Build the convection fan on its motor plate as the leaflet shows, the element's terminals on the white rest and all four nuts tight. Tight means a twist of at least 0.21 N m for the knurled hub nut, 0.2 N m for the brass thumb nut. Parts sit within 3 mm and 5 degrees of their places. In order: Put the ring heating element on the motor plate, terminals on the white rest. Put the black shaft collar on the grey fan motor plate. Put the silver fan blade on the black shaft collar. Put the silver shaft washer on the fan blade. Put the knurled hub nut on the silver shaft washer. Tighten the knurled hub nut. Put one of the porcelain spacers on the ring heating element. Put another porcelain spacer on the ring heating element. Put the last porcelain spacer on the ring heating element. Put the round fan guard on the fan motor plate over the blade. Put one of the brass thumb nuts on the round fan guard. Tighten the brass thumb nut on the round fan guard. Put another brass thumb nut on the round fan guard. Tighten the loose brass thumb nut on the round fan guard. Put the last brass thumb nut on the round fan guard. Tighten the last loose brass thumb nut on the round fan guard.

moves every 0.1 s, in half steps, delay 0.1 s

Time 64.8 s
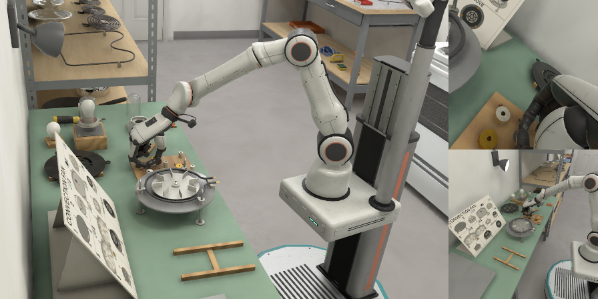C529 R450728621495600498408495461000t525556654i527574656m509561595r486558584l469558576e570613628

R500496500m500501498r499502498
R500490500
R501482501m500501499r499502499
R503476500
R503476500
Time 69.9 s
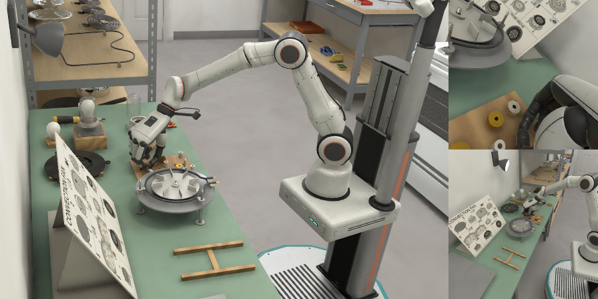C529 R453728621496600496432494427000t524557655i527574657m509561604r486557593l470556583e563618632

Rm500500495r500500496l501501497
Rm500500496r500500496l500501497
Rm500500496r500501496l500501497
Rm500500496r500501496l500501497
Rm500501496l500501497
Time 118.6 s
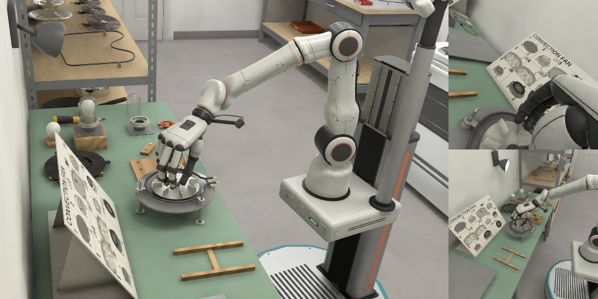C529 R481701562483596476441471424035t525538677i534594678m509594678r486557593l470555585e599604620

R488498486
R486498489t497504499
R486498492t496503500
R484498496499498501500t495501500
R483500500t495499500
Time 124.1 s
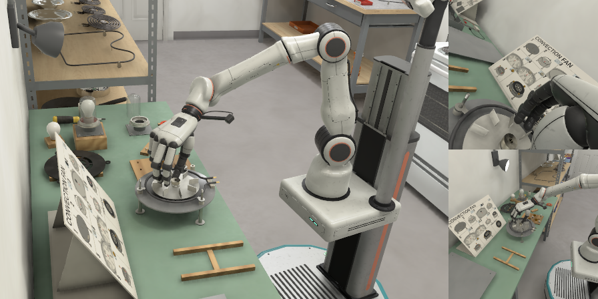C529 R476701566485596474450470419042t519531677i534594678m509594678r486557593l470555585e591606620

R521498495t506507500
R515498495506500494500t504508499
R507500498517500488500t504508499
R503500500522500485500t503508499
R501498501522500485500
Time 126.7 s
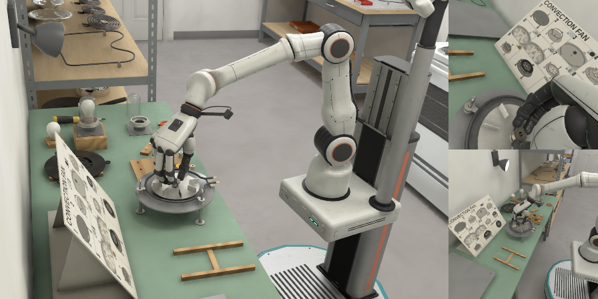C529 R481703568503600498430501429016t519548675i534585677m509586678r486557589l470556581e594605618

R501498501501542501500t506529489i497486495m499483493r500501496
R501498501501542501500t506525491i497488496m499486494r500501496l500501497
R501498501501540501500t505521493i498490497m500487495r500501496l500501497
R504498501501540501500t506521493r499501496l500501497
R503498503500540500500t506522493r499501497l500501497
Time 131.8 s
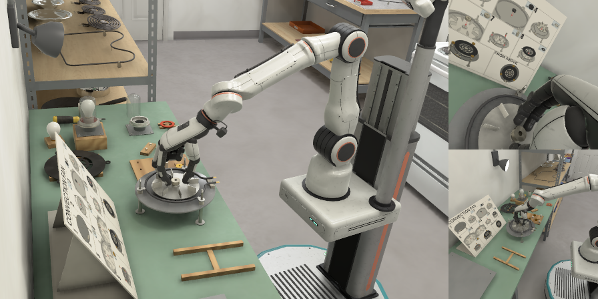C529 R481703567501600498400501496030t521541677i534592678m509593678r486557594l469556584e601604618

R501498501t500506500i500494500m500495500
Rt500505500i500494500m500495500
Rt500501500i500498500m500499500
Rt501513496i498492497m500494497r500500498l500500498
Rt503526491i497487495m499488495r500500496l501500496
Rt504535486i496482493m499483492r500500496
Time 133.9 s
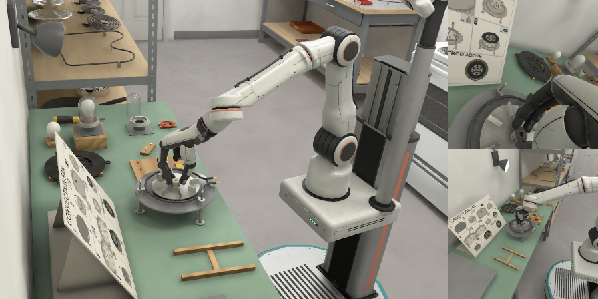C529 R481703566499600497416500554015t511550675i535582677m510589678r485561580l469559572e592606610

R503500506501526499500
Rt520534486i495483493m499483492
hold
Rt521535486
R502502504500504500500
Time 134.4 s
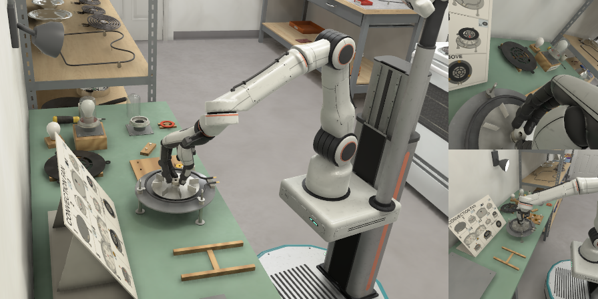C529 R481703567499600498424500566013t513550675i535583678m508586677r485561580l469559572e590607608

R502502504500514500500
R500502503500526500500t522535486i495482493
R500502503501532499500
R502502504501534499500t514534486
R502502504500534500500
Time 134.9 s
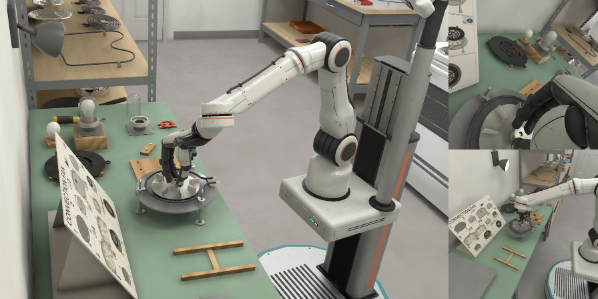C529 R480703567499600498437501578014t520550676i534583678m508587678r485561580l469559572e587608605

R503502506500532500500
R503502506501522499500
Rt518534486m500480491
hold
hold
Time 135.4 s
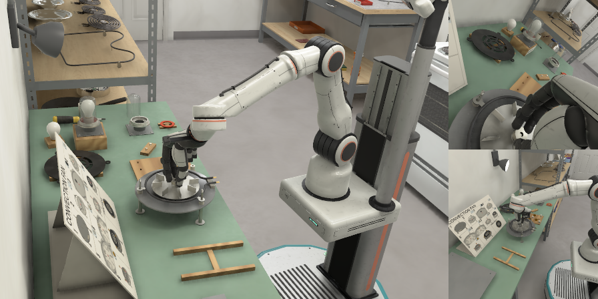C529 R480703566499600498451501587014t517549676i534582678m508588678r485561580l469559572e582611601

Rt510518495i498492497m500489496
Rt499500500i500499500m499500500
Rt500499500i500501500m500501500
Rt501499500i499502500m500502500
Rt502499500i499503500m500502500
R506502506t502498500i499503500m500503500
Rt503494500i499507500m500504500r500500504l501498503
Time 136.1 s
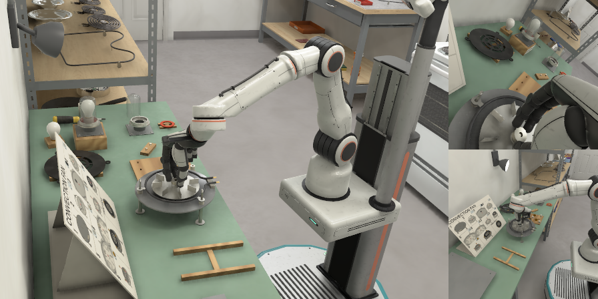C529 R480703567499600499452500588022t516545676i534586678m508592678r485561580l469559572e582611601

Rt505494500i499507500m501501500r500498505l501496505
Rt504496500m501499500r500497510l501497507
Rt502500501i500501500l500499504
Rr500500505l501500503
Rt500501500r500500503l501500502
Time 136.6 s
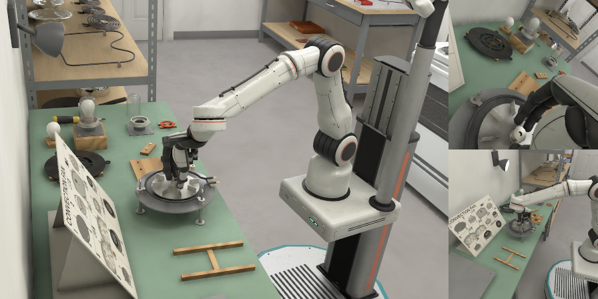C529 R481703567499600499452500588031t521540677i533593678m509592678r486557590l469556580e581611601

R502488504500498500500i500499500r500500503l501500502
R500468511500494500500l500500503
R501456531500484500500r500499502
R500454558500472500500l501500502
R501464581499460501500
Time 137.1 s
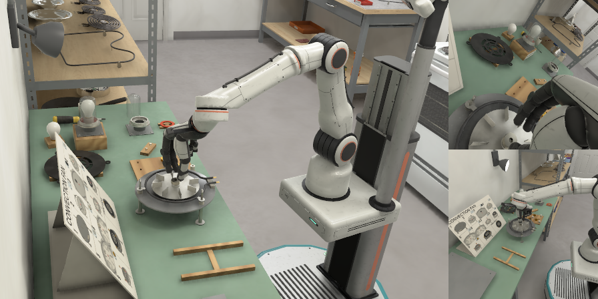C529 R481697571499600499445500583029t521541676i533591678m509592678r486557593l469555583e585609604

R501476592497452500500l501500501
R501488600500450500500
R500494602500450503500
R501496598499450501500
R502498590499454501500
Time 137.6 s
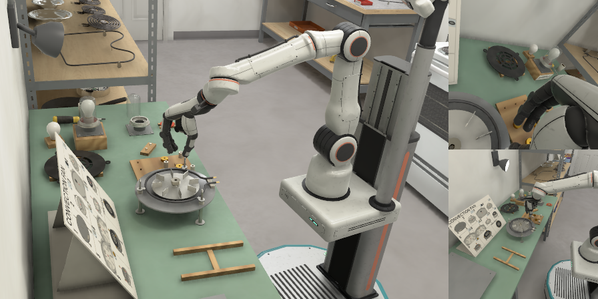C529 R480693596500600498414501550029t521541676i533591678m509592678r486557594l470555584e604604619

R499500585500458503500
R501502575500464503500
R500504566500466503500
R500504561499468501500
R500510561500470500500
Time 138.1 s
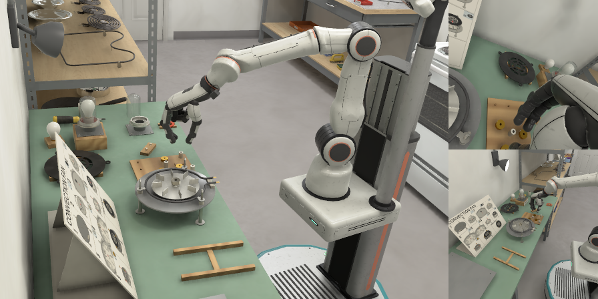C529 R480694618501600497401501512029t521541676i533591678m509592678r486557594l470555584e613604622

R497514561501472501500
R499518559499472501500
R500522558499470501500
R500536561500470500500
R500546558500472500500
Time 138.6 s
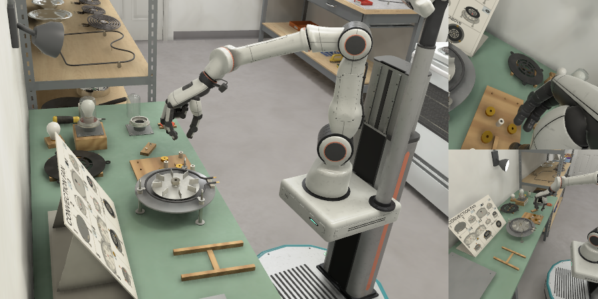C529 R480700634501600497401501484029t521541676i533591678m509592678r486557594l470555584e606604623

R501554545500476500500
R501558531501484501500
R500554517501490501500
R502540507
R503522503
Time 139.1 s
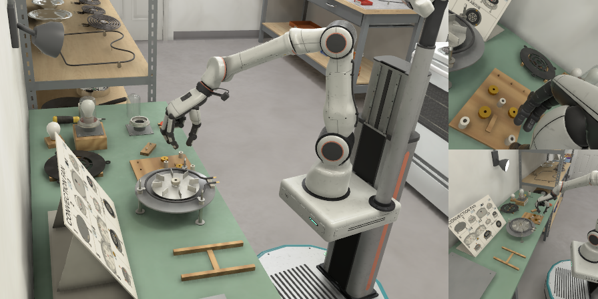C529 R480714642501600498405501470029t521541676i533591678m509592678r486557594l470555584e596605627

R503506500
R501498499
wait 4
R501498499
hold
hold
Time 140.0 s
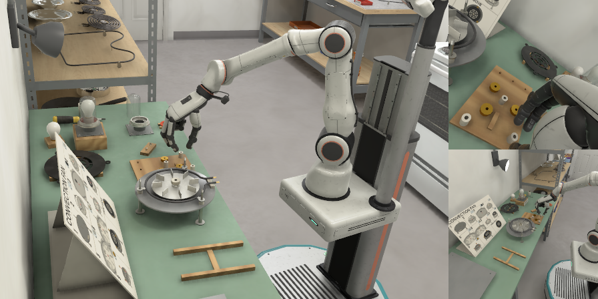C529 R480715642501600498405500470029t521541676i533591678m509592678r486557594l470555584e596605627

hold
R500510500
R500518500
R501522499
R501520499500498500500
R501520499
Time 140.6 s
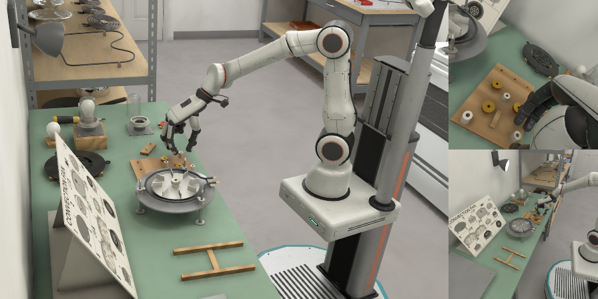C529 R480719642501600498405501469029t521541676i533591678m509592678r486557594l470555584e594605628

R500516500
R500508500
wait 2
Rt500502500i500497500m500497500
Rt500504500i500495500m500494500
Rt500504500i500495500
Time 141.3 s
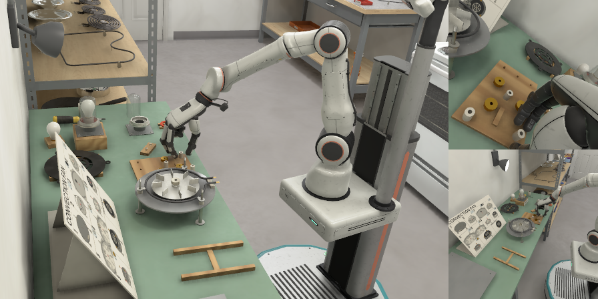C529 R479721642501600498405501469027t521542676i534590678m509590678r486557594l470555584e593605628

Rt500504500i500495500m500494500
Rt500504500i500495500m500494500
Rt500504500i500495500m500494500
Rt500504500i500495500m500494499
Rt500504500i500495500m500494500
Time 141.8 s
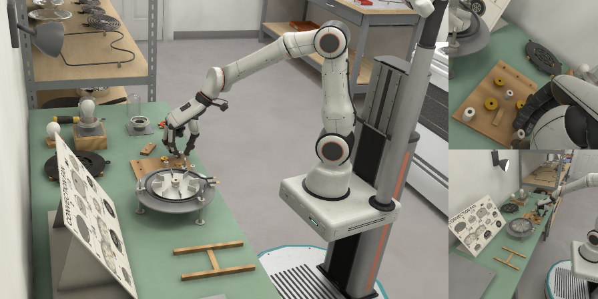C529 R479721642501600498405501469011t521549676i534582678m509581678r486557594l470555584e593605628

Rt500499500i500495500m500499500
Rt500499500i500494500
Rt500504499i500499499m500497498
Rt501510498i499499499m500495498r500501497l500500498
Rt501509498m500496499r500500496l501500496
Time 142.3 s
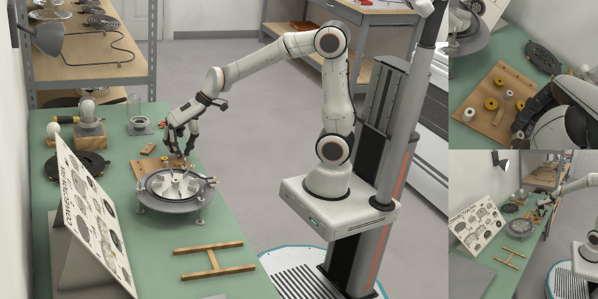C529 R479721642501600498405501469008t521549677i534577678m509578678r486557594l470555584e593605628

Ri499498499r500500496
Rt500507498i499496498m499496498r500500496l501501496
Rr500500496l501501496
Rr500501496
Rr500501496l500501497
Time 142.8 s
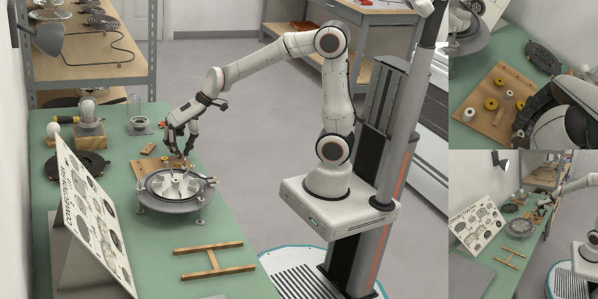C529 R479721642501600498405501469006t522551677i533578678m508577678r486557588l470556579e593605628

Rt499507498i500497499r500501496l500501497
R501492499
R501486499r499501497l500501498
R500480500
R501478501r499502498l500501498
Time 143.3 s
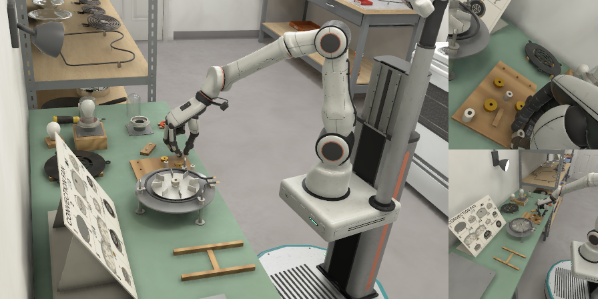C529 R479719642501600498405501469005t522551676i534577678m508578678r486558582l469558574e594605628

R501476501l500501499
R501478499m500496498r500502498l500501499
R501486499t499507498r500502498
Ri499497499
Rt499508498
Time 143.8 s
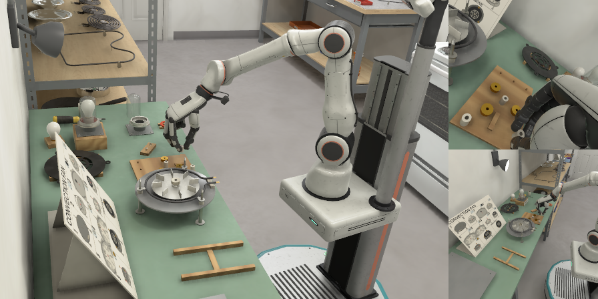C529 R480715642501600498405500469005t522551676i534577678m508577678r486560580l469560572e596605627

Rm500495498
R500494500
R501470496
R505444486500498500500i499496499
R510426463500492500500t499509497
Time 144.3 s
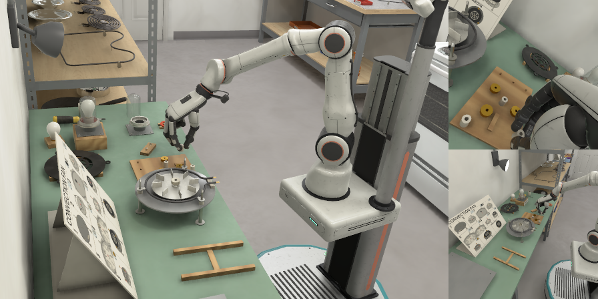C529 R479710641501600498405500469005t522551677i534578678m509578678r486561579l469560572e599604626

R515426440500488500500
R519434419501484499500
R522450405501480499500
R524466396500478500500
R525478392499478499500
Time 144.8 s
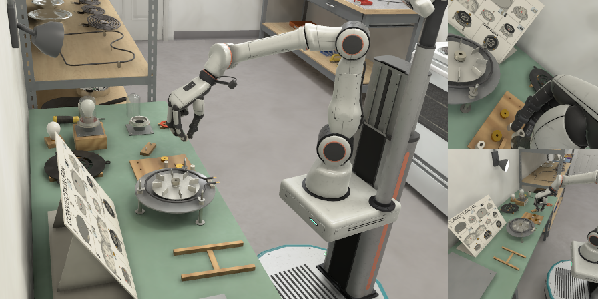C529 R484694621501600500410501456005t522552676i534578678m509578678r486561579l469560572e610603622

R525486392499478499500
R527490390499478499500
R528494392497478500500
R527498390497478500500
R525500389497478500500
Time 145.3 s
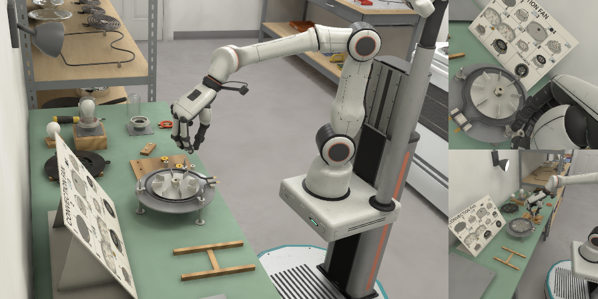C529 R490691595501600501420501440005t522552676i534578678m509578678r486561579l469560572e614604622

R525500389497478500500
R526500395497478500500
R526500397497478500500
R523502406497480500500
R519502419497484500500
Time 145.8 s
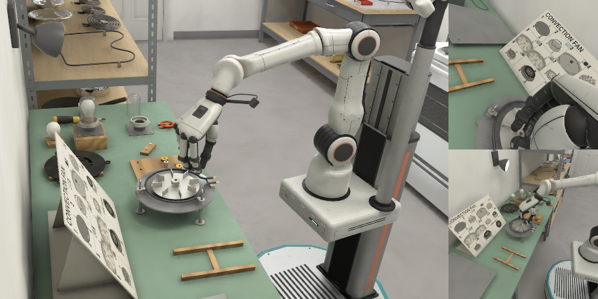C529 R497691566501600502434502425005t522552676i534578678m509578678r486561579l469560572e611603622

R515500437497488500500t498508497m500494497
R511498453497490500500
R508500474
hold
R501500501
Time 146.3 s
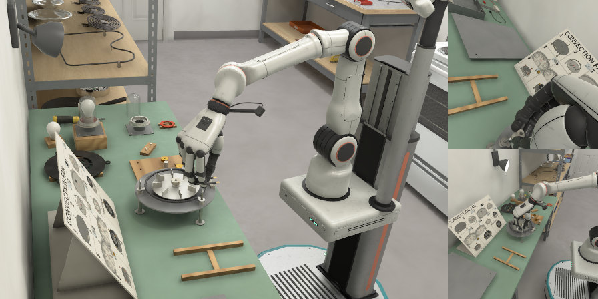C529 R501691550500600502442502418005t522551676i534577678m509577678r486561579l469560572e607604621

R499498501497500500500
hold
hold
hold
hold
hold
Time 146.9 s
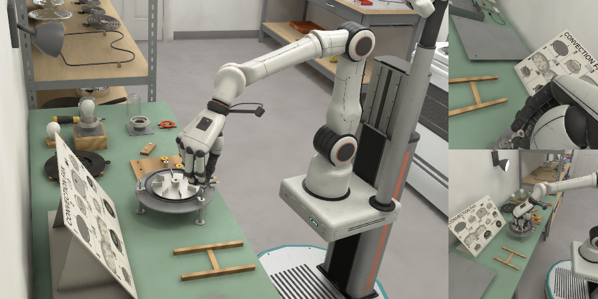C529 R501691550500600501442501418005t522551676i534577678m509577678r486561579l469560572e607604621

R502498504
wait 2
R500500500
hold
R501502501499500501500
R502504504496500502500
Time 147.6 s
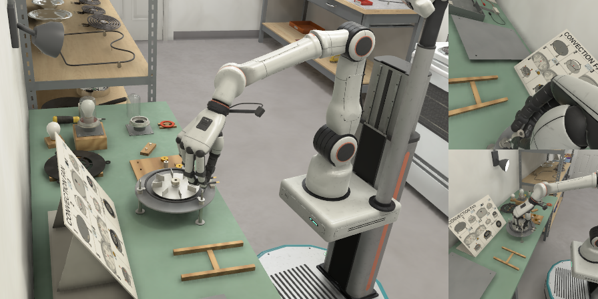C529 R501691550500600501442501418005t522551676i534577678m509577678r486561579l469560572e607604621

R502506504494500503500
R503508503494500503500
R501506501494500503500
R501506501
R501504501
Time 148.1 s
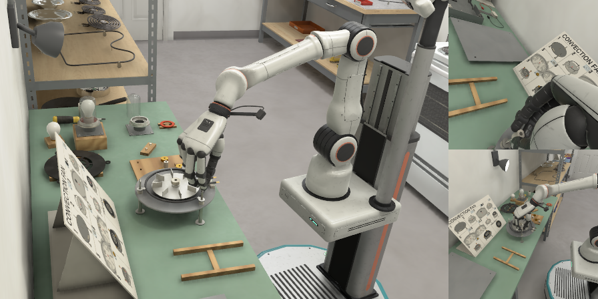C529 R501693550498600496442495418005t522551676i534577678m509577678r486561579l469560572e609604621

R500504500
R500504500
R501506501
R501504501
R501502501
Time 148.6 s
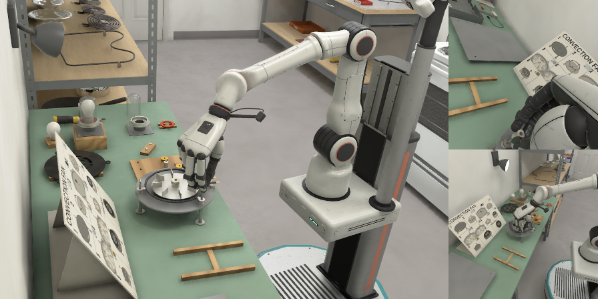C529 R501695550498600496442495418005t522551676i534577678m509577678r486561579l469560572e608604621

hold
hold
hold
R500510503
R500522503
R501530501
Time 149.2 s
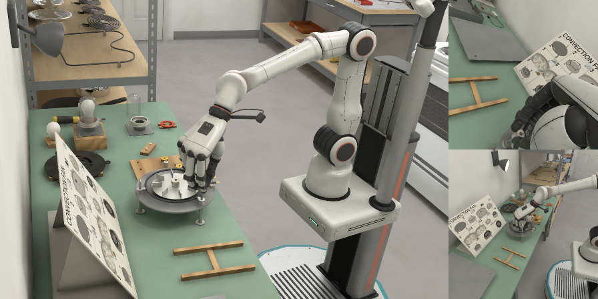C529 R501697550498600496442495418005t522551676i534577678m509577678r486561579l469560572e608604621

R500526500
R500518500
R501510501
hold
hold
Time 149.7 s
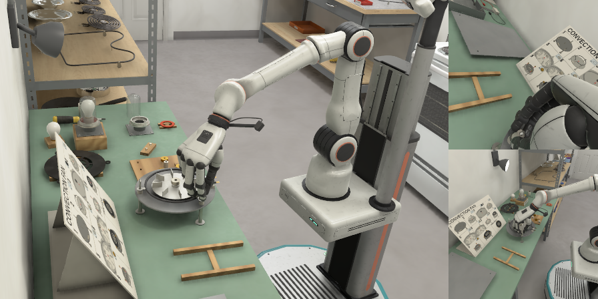C529 R501702550498600496442496419005t521551676i534577678m509577678r486561579l469560572e606604620

hold
Rt498506498i499497499m500496498
Rt499502500i500499500m500499500
Rt500499500i500501500m500501500
Rt500499500i500501500m500501500
Rt500498500i500502500m500502500
Rt500498500i500503500m500503500
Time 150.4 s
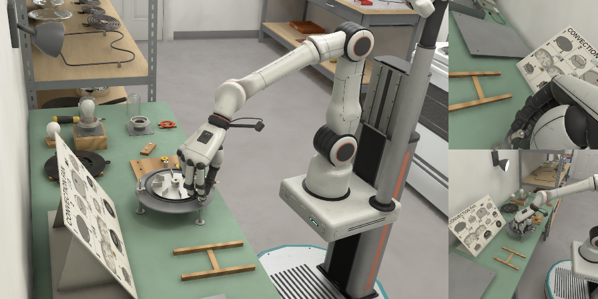C529 R501702550498600496442495419008t521549676i534578678m509579678r486561579l469560572e606604620

Rt500495500i500508500m500508500r500499502l500499502
Rt500492500i500512500m500512500l500500504
Rt500494500r500497508l501498505
Rt500497500r500498506l502497508
hold
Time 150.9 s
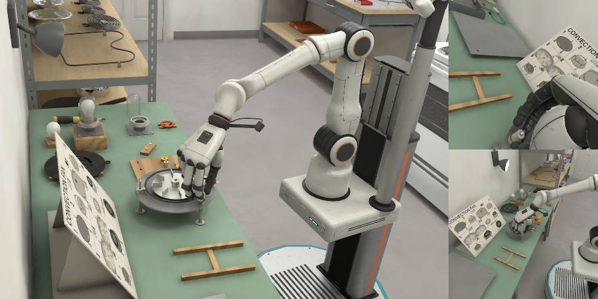C529 R501702550498600496442495419027t521542676i534590678m509590678r486559583l468559576e606604620

Rr500500503l500500504
Rr500500503l500500503
Rr500500503
R501496501r500500503
R500478503r500500503l501499501
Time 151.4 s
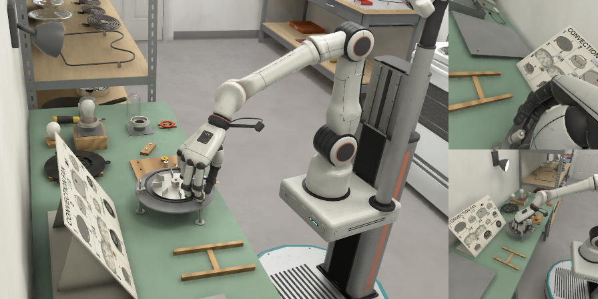C529 R501702550498600496442495419029t521541676i534592678m509592678r486558590l469556584e606604620

R500456506
R498440523r500499502
R494438544
R493452574495500509500
R493474598489498520500
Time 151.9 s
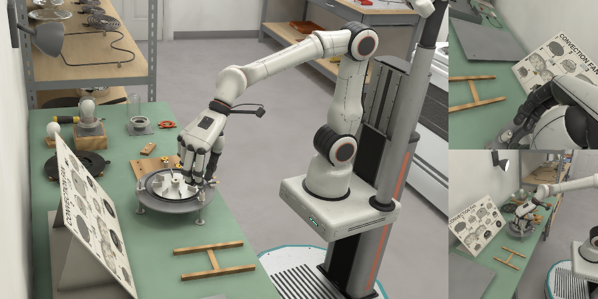C529 R500689557496600495442494418029t521541676i534592678m509592678r486557594l470555585e614604623

R492490608492498520500
R487498606499500513500
R486502605503500506500
R486506605506500500500
R484510607508500497500
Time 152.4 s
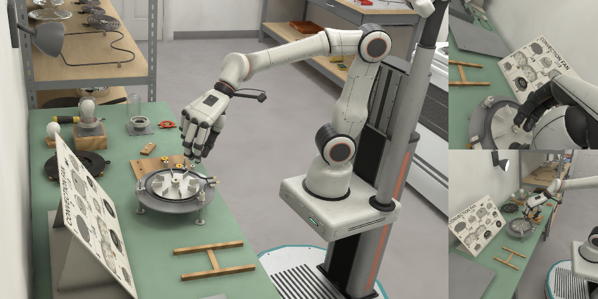C529 R496687584483598490445482418029t521541676i534592678m509592678r486557594l470555585e621604622

R484518601508500497500
R484532601510500493500
R483546594510500487500
R484560581508500477500
R486572564506500470500
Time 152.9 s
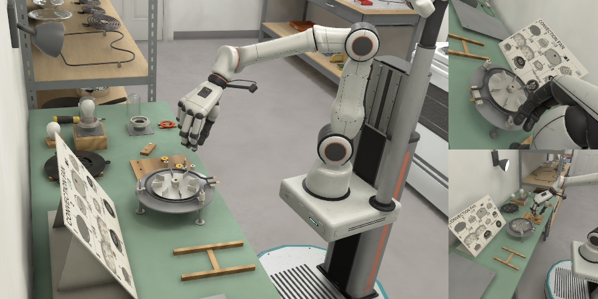C529 R492695611489599496444490417029t521541676i534592678m509592678r486557594l470555585e607604623

R488574544505500477500
R494570527
R499556513
R503544506
R501522501
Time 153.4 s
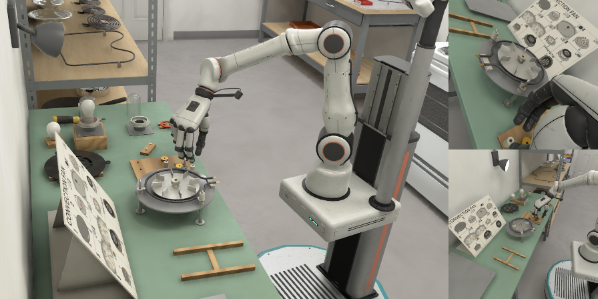C529 R491712620503600498444500417029t521541676i534592678m509592678r486557594l470555585e594605627

hold
hold
hold
R503500500
hold
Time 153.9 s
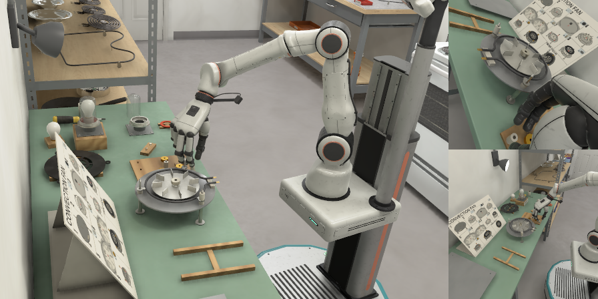C529 R491715620502600498444500417029t521541676i534592678m509592678r486557594l470555585e593605627

R500504500
R500512500
R501520499500498500500
R501524499
R503522500
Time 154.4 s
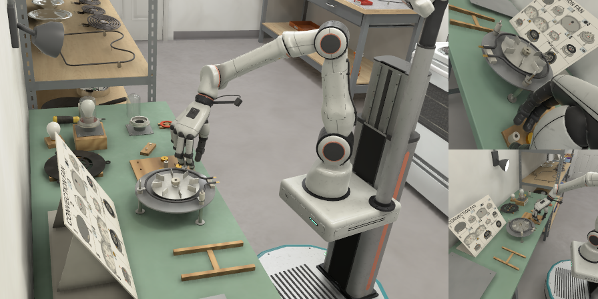C529 R491717620502600498444500417029t521541676i534592678m509592678r486557594l470555585e592606627

R503518500501500501500
R501510499
R501504499
hold
hold
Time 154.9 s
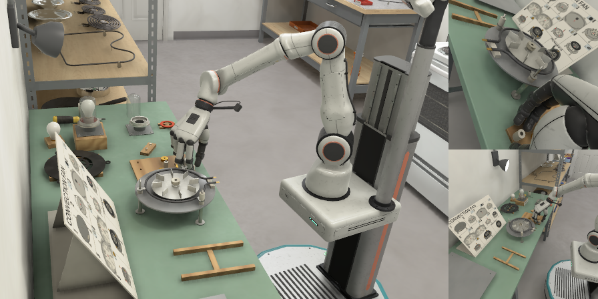C529 R491722620502600499444500417029t521541676i534592678m509592678r486557594l470555585e590606628

hold
Rt500504500i500495500m500495500
hold
Rt500504500i500495500m500495500
Rt500503500i500495500m500495500
Rt500503500i500495500m500495500
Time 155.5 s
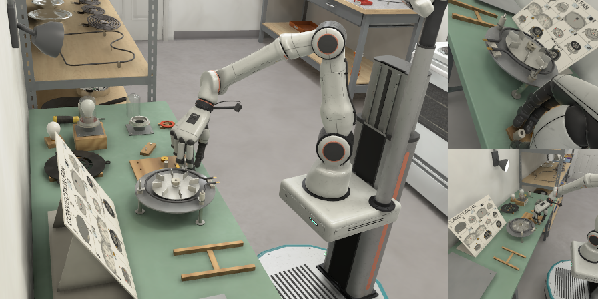C529 R491722620502600499444500417018t521546676i534585678m509586678r486557594l470555585e590606628

Rt500503500i500495500m500495500
Rt500503500i500494500m500494500
Rt500503500i500494500m500494500
Rt500504501i500494500m500494500
Rt500501500i499499499m500499499
